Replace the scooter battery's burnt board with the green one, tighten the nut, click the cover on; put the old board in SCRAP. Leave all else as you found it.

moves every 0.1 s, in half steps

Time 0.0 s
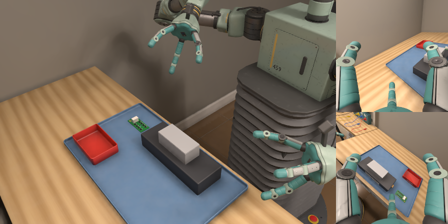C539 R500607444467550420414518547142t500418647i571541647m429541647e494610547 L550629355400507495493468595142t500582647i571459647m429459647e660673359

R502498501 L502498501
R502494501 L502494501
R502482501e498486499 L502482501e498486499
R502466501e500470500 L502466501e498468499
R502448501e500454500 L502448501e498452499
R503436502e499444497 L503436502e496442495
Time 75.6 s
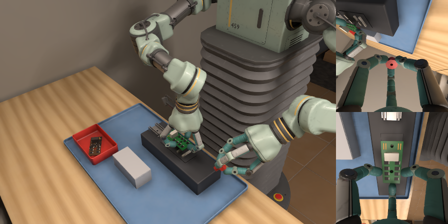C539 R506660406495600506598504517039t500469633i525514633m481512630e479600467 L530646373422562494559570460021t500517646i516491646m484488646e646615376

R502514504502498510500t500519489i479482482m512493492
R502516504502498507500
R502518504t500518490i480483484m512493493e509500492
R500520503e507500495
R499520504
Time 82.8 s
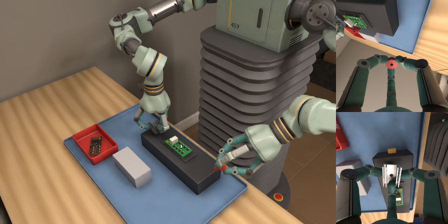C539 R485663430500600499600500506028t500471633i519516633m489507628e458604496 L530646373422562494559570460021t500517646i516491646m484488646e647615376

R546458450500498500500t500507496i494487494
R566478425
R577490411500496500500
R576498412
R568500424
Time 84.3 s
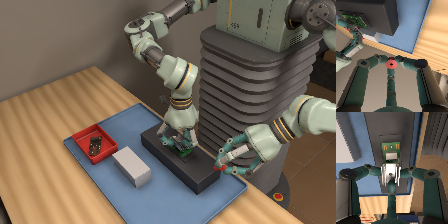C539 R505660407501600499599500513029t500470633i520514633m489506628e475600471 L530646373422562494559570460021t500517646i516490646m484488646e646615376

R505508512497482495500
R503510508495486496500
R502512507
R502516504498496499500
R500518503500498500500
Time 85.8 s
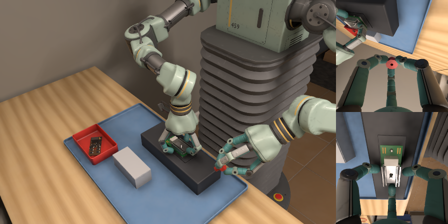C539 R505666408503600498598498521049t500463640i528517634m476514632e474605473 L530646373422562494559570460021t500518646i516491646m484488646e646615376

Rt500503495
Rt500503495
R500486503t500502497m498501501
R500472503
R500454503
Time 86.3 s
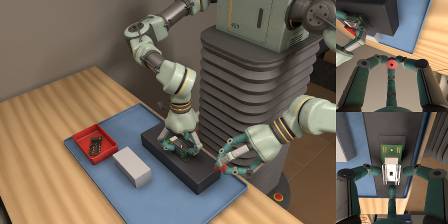C539 R505664408503600498598498521051t500467635i529517634m471517634e474604473 L530646373422562494559570460021t500518646i516491646m484488646e646615376

R502444504
R502446504
R499454504500498500500
R492470503497490497500 L495496509500500494500
R483482501491478495500 L489498519499500489500
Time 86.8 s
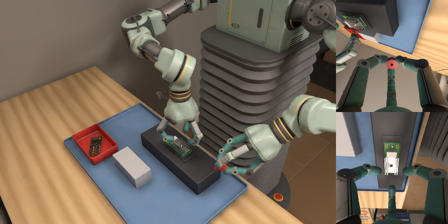C539 R505655408503600497597497523051t500467635i529517634m471517634e472598473 L530646374422563494560570460021t500518646i516491646m484488646e646615376

R469492502482462490500 L478496531501500480500
R458496503474444488500e463524552 L468498543502500473500
R444496504464426487500e454530568 L458496554503498463500
R435494502455412488500e453534578 L453498563505496457500
R428494501448406492500 L449496567507494453500t501492497i486505494m517508491
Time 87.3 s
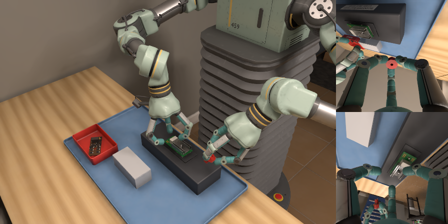C539 R495654407518596480576500565051t500467635i529517635m471517634e464601484 L523647383439579495574555462021t500518646i516491646m484488646e628619370

R428494501442404497500 L449498567509492453500t501493497i487504494m516507492
R428494501438406502500 L449498567509488453500i486504494m517508491
R428494501434410506500 L451498569509486453500i487504494m516508492
R428494501430414511500 L451498569508484451500
R428494501427418516500 L451498569508484451500
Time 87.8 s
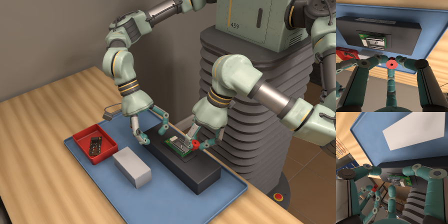C539 R481653406537582457522538590051t500467635i529517635m471517634e457608501 L513648396469595497592529472021t500517646i516491646m484488646e593615367

R431496501425424519500 L451498566507484453500
R433496500425428522500 L453498563507484456500
R433496500425438522500 L460506555504484461500
R432496499426446521500 L468516546503486469500
R442508500435458517500 L481526531501488480500
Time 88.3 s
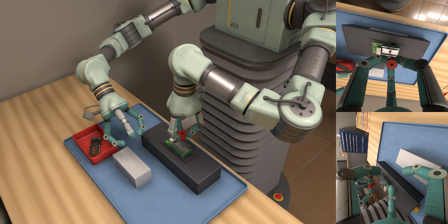C539 R466652405551561439477578558051t500467635i529517635m471517634e457615508 L505650408497600499599502484021t500517646i516491646m484488646e567608373

R457520500448470514500 L490530518501492490500
R477530499467482511500 L499524507
R490532499
R500522500
R502512501
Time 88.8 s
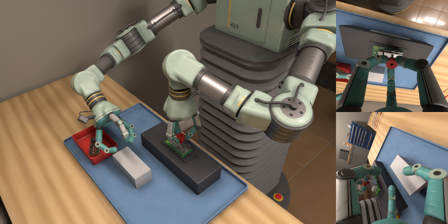C539 R462658405555552434467586540051t500467635i529517635m471517634e460621507 L504654409500600499599500486021t500517646i516491646m484488646e563610376

L502498501
R503498503500500500500
R503498503 L502498501500498500500
hold
hold
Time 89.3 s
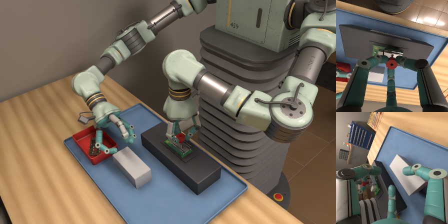C539 R462658405555552434467586540051t500467635i529517635m471517634e460621507 L504654409500600499599500487021t500517646i516491646m484488646e563610376

Rt500499501m499500501
Rt500492506i507504506m493504506
Rt500475513i521512513m479512513
Rt500466512i534520512m466520512
Rt500463505i533519506m467519506
Rt500474499i522513499m478513499
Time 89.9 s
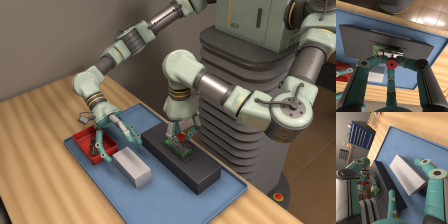C539 R462658405555552434467586540123t500432649i561535648m439535649e460621507 L504654409500600499599500487021t500517646i516491646m484488646e563610376

Rt500486498i510506498
Ri504502499
hold
hold
Rt500509500i494496500m506497500 L503502500
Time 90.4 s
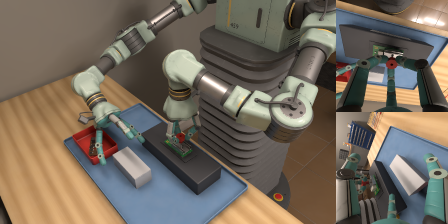C539 R462658405555552434467586540142t500418647i571541646m429541646e460621507 L504654409500600499599500487021t500517646i516491646m484488646e563610376

Rt500513500i489494500m511494500 L504508498i487503495m515508492
Rt500512500i490494500m510494500 L504514498
Rt500508500i491494500m510494500 L504518498
Rt500506500i490494500m510494500 L503520500t501494497
Rt500505500i490494500m510494500 L503518500
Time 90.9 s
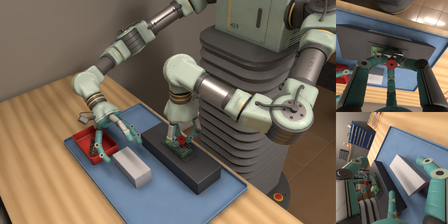C539 R462658405555552434467586540114t500434647i557532647m444532647e460621507 L504657409500600499599500487022t500517646i516491646m484488646e564612376

Rt500505500i490495500m510494500 L500512500502504501500
Rt500506500i490495500m509495500 L500504500502516501500
Rt500507500i496498500m504497500 L500502500502554501500t501493497i487503494m515508492
Rt500508500i496498500m504498500 L500502500500596500500t501491497i485504493m517508491
Rt500509500m502499500 L500502500500628500500t501490496i484505493m519509490
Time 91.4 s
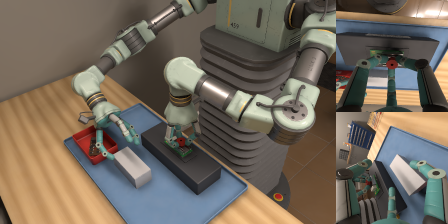C539 R462658405555552434467586540091t500443647i545527647m455526647e460621507 L504659409500600500593500464021t500518646i516491646m484489646e565611375

Rt500499500i495497500m505497500 L500502500500642500500t501489495i484505492m519509489
Rt500499500i499499500m501500500 L500502500500646500500t501489495
Rt500499500i499499500m501499500 L500502500500648500500i484505493m519509490
Rt500507499i493496499m507496499 L499502502500648500500
Rt500503500i501500500m499501500 L500502503500648500500
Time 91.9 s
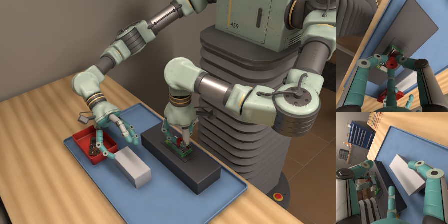C539 R462658405555552434467586540083t500447647i541524647m459524647e460621507 L504659409500600500518500402021t500518646i516491646m484489646e564601373

Rt500503500i498499500m502499500 L500502503500648500500
Ri504502500m496502500 L500500503500648500500
L500500503500648500500
L502502504500648500500
L502502504500648500500
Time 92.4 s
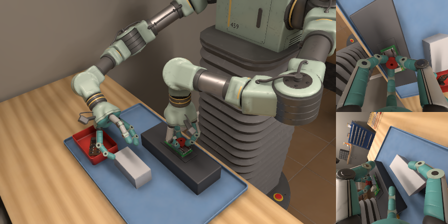C539 R462658404555552434467586540083t500450647i543525646m458524646e460621507 L504659408500600500424500434021t500518646i516491646m485489646e563592372

L502502504500650500500
L502500504501650498500
L503500503501648498500
L503502503500648500500
L503502503500648500500
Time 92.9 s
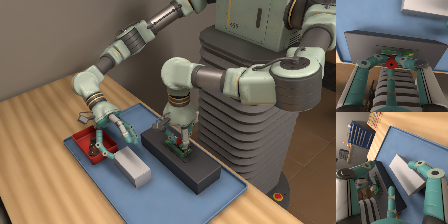C539 R462658405555552434467586540083t500450647i543525646m457525646e460621507 L503659409500600500406500533021t500517646i516491646m484488646e561584372

L503500503500648500500
L503500503500648500500
L504500501500648500500
L504500501500648500500
L504502501500648500500
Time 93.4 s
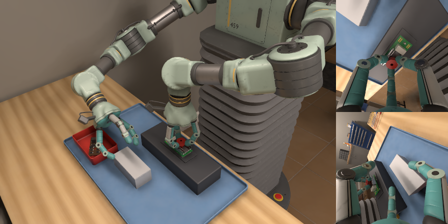C539 R461658405555552434467586540083t500450647i543525646m457525646e460621507 L503659409500600500481500598021t500517646i516491646m484489646e560576373

L504502501500648500500
L503502500500648500500
L503500500498648499500
L503500500498648499500
L503500500498648499500e491486508
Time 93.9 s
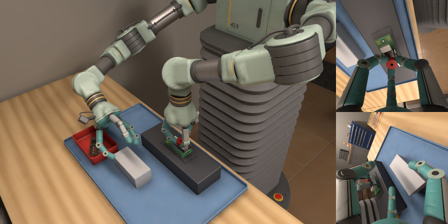C539 R462658405555552434467586540083t500450647i543525646m457525646e460621507 L504659409500600500575501566021t500518646i516491646m484489646e558571375

L501500498500648500500
L501500498500640500500
L501500498500602500500
hold
L500500500500522500500
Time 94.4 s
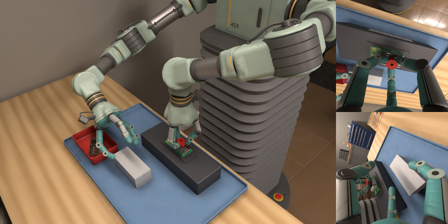C539 R462658405555552434467586540083t500450647i543525646m457525646e460621507 L504659409500600500599500488021t500518646i516491646m484489646e557568376

hold
Lt501490495i483505491m518509490
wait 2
Lt501489496i484505493
R503496500
R504496498
hold
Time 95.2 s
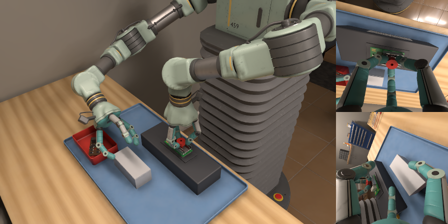C539 R462658404555552434467586540083t500450647i543525646m457525646e460621507 L504659409500600500599500485021t500518646i516491646m484489646e557568376

hold
hold
L500498500500496500500t501492496i487504494m514507493
L500496500500486500500t500497499i496501498m505502498
L500494500500448500500t500501500i501500500m499500500
R503496503 L500496500500406500500t500502500i502499500m498499500
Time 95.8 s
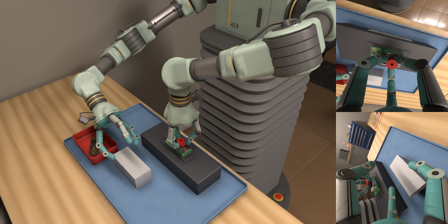C539 R462658404555552434467586540083t500450647i543525646m457525646e460621506 L504659409500600500600500493023t500519647i518492646m484488646e557568375

L502496501499374502500t500503500i502497500m497499500
L502498501499360502500m497499500
L503496503500356500500t500502500m499499500
L502498501500354500500
L502498501500354500500
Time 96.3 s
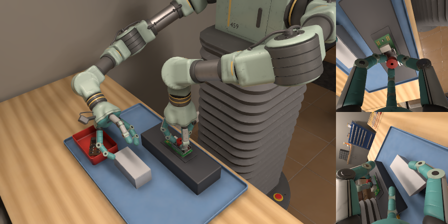C539 R462658404555552434467586540083t500450647i543525646m457525646e460621507 L504658409500600500563500577030t500523647i520489646m481487646e559572374

L503498500500356500500t500501500i501500500m499501500
L504498501500356500500i501499500
L503496500500356500500t500501500m498501500
L503498503500354500500
L502498501500354500500
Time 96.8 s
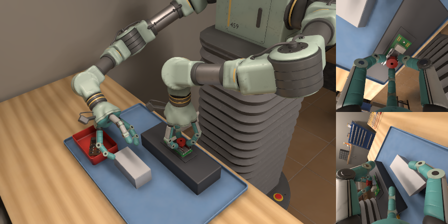C539 R462658404555552434467586540083t500450647i543525646m457525646e460621507 L504658409500600500466500594032t500524647i520488646m480488646e560577373

L502498501500356500500
L502498501500356500500
L502498501498356499500
L503498503498354499500
L503498503498354499500
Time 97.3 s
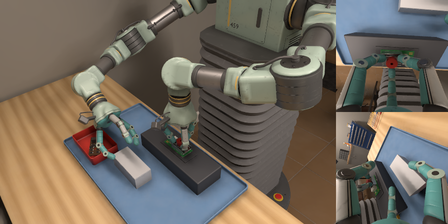C539 R462658404555552434467586540083t500450647i543525646m457525646e460621507 L504658409501600500402500519032t500524647i520488646m479488646e562584372

L502496501499356502500
L502498501499356502500
L502498501500356500500e507548501
L503498500500356500500
L503498500500356500500
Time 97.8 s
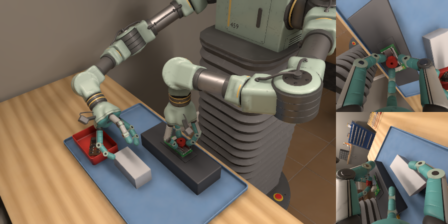C539 R462658404555552434467586540083t500450647i543525646m457525646e460621507 L504658409500600500433500426032t500524647i520488646m479488646e563592372

L503498500500356500500
L503498503500354500500
L503498503500354500500
L503498503500356500500
L502498501500356500500
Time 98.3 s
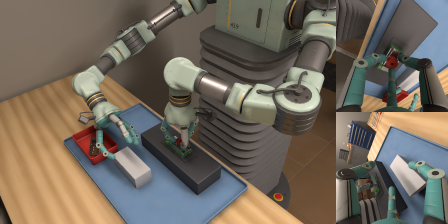C539 R462658404555552434467586540083t500450647i543525646m457525646e460621507 L504658409500600500530500405032t500524647i520488646m479488646e564601373

L502498501500356500500
L502498501500356500500
L502498501500356500500
L502496501500362500500
L502496501500370500500e495554524
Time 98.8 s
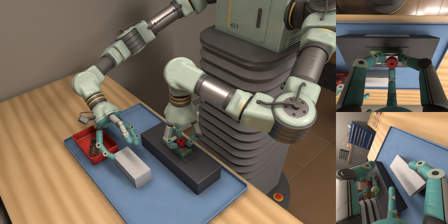C539 R462658404555552434467586540083t500450647i543525646m457525646e460621507 L504658409500600500597500476032t500524647i520488646m479488646e565610375

L502498501500400500500e495556527
L503500503500440500500
hold
hold
L502496501
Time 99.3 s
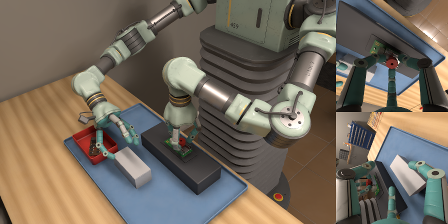C539 R462658404555552434467586540083t500450647i543525646m457525646e460621507 L504658409500600500598500520032t500524647i520488646m479488646e565617378

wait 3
L503498500
hold
hold
L503498500
hold
hold
Lt500499500
L502496501500504500500t500495500i497502500m504502500
L502496501500514500500
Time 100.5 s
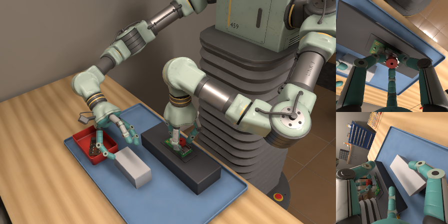C539 R462658404555552434467586540083t500450647i543525646m457525646e460621507 L504658408500600500598500519030t500522647i520488646m480488646e565617378

L502496501500552500500t500495500i497502500m504502500
L503498500500594500500t500495500i496502500m504503500
L503498500500626500500t500500499i501500500m504503500e499450480
L503498500500640500500t500496498i497503498m503502498
L503498500500642500500t500492496i491507495m509505495
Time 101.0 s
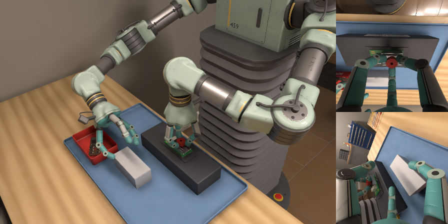C539 R462658404555552434467586540083t500450647i543525646m457525646e460621507 L504658408500600500591500458024t500519647i518489647m483491647e565610375

L502498501500644500500t500489496i488508494m511505494
L502498501500644500500
L502496501500644500500t500491496m511505495
L502496501500644500500
L503496503500644500500i490507495m512505494
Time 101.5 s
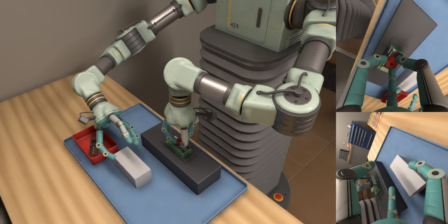C539 R462658404555552434467586540083t500450647i543525646m457525646e460621507 L504658408500600500511500401022t500518646i517490646m483491646e564600373

L503498503500644500500
L503498503500644500500
L503496503500644500500i489507495m513505494
L504496501501646498500
L504496501501646498500t500489495i488508494m514506493
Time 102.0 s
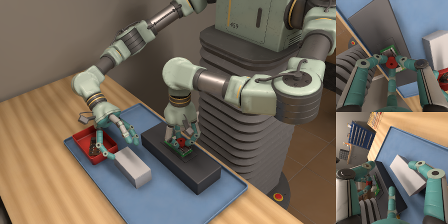C539 R462658404555552434467586540083t500450647i543525646m457525646e460621507 L504659408500600500421500439022t500518646i517490646m483491646e563591372

L504498501500644500500t500488495i486509493m516507492
L504498501500644500500t500487494i486509492m517507491
L504496501500644500500
L504496501500644500500
L504496501500644500500
